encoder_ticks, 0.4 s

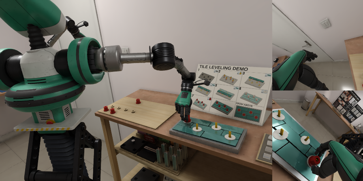R joints 75 85 -108 70 -76 95 3, 222 -598 912, 0 1 -100, -93 37 0, 35, tips 15 22 124, 24 72 125, 6 72 125, -10 40 64, -21 39 59. L joints 85 19 -49 87 47 -107 47, 549 60 1294, 0 0 -100, -100 0 0, 96, tips 15 12 123, 21 -106 124, 4 -106 125, -13 -107 122, -28 -104 102. Torso joints 374. Base. Camera -705 -555 1412, 92 21 -33, 18 -97 -13
2906,3016,821,2847,1180,3130,2081,35,15,22,124,24,72,125,6,72,125,-10,40,64,-21,39,59,3018,2261,1493,3041,2577,834,2579,96,15,12,123,21,-106,124,4,-106,125,-13,-107,122,-28,-104,102,374,0,0,2048

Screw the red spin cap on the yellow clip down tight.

2886,3109,843,3140,790,3070,1767,35,15,22,124,24,72,125,6,71,125,-10,40,65,-21,39,59,3018,2261,1493,3041,2578,834,2579,96,15,12,123,21,-106,124,4,-106,125,-13,-107,122,-28,-104,102,374,0,0,2048
